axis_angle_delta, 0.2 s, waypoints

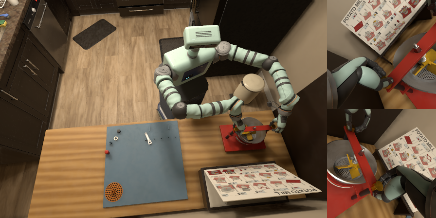R 562 14 209, -1 0 -100, 100 4 -1, 20, tips 13 24 104, 18 57 105, 3 54 105. L 656 217 212, -1 1 -100, -90 44 1, 15, tips 25 -26 104, 17 -53 105, 4 -55 105. Base. Camera 665 -517 1207, -38 19 -90, 46 89 -1

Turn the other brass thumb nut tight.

right position: 0.1 0.2 0.0; rotation: -0.01 -0.01 -1.00 25.0; gripper: 0.6; thumb: 0.0 0.2 0.0; index: 0.0 -0.5 -0.1; middle: 0.0 0.0 0.0
left position: 0.4 0.6 -0.2; rotation: -0.03 0.00 -1.00 24.5; gripper: 2.4; thumb: -1.6 0.7 0.1; index: 0.0 -0.4 0.1; middle: 0.0 -0.1 0.0
base: 0.0 0.0 0.0
